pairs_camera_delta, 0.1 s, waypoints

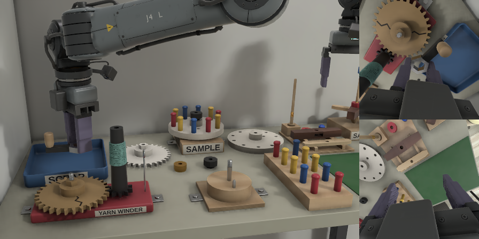R 409 -91 945, 0 95 31, 98 5 -17, 94. L -202 48 777, 0 95 30, -64 -23 73, 33. Base. Camera 388, 0 -95 -31

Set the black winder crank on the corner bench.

R: position x=+0 y=+0 z=+0 | L: position x=+41 y=-13 z=+42 rotation rx=+0.1 ry=+0.2 rz=+0.1 grip=-33 | base forward=+0 left=+0 turn_left=+0.0
